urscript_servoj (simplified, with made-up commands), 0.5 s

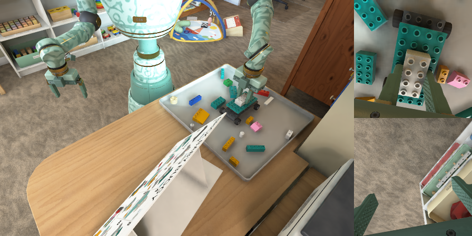R joints 7 -2 11 95 136 122 127, 370 -296 819, 0 0 -100, 0 100 0, 110. L joints 27 53 -39 80 85 -92 -7, 416 432 860, 0 0 -100, 75 67 0, 30. Torso joints 443. Base. Camera 1057 169 1440, -67 0 -74, -2 100 1
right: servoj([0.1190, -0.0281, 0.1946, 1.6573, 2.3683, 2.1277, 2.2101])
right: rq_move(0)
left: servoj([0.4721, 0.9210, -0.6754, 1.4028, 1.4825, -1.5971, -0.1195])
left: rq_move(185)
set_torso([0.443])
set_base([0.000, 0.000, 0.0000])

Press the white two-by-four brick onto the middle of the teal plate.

right: servoj([0.1194, -0.0270, 0.1931, 1.6596, 2.3667, 2.1318, 2.2092])
left: servoj([0.4611, 0.9359, -0.6750, 1.4255, 1.4845, -1.5934, -0.1092])
left: rq_move(150)
set_base([0.000, 0.000, 0.0002])
